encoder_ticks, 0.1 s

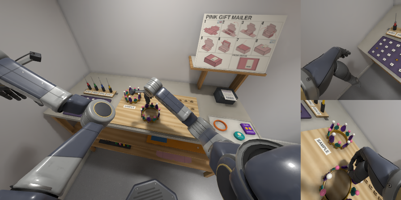R joints 21 52 -53 87 20 -89 39, 585 -108 88, -3 0 -100, 100 -5 -3, 0, tips 17 39 105, 19 51 106, 7 43 69, -10 41 62, -22 40 56. L joints -17 83 50 86 -70 -92 -10, 534 404 280, 0 0 -100, -64 -77 0, 96, tips 15 12 123, 21 -106 124, 4 -106 125, -13 -107 122, -28 -104 102. Torso joints 577. Base. Camera 112 -19 591, 69 -16 -71, -23 -97 0
2283,2640,1444,3040,2280,1030,2496,0,17,39,105,19,51,106,7,43,69,-10,41,62,-22,40,56,1859,2991,2622,3031,1248,1001,1931,96,15,12,123,21,-106,124,4,-106,125,-13,-107,122,-28,-104,102,577,0,0,2048

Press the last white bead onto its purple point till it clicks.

2288,2618,1434,3032,2268,1052,2495,0,17,41,106,20,49,106,7,43,69,-10,41,62,-21,40,56,1859,2990,2623,3024,1248,1003,1936,96,15,12,123,21,-106,124,4,-106,125,-13,-107,122,-28,-104,102,577,0,0,2048
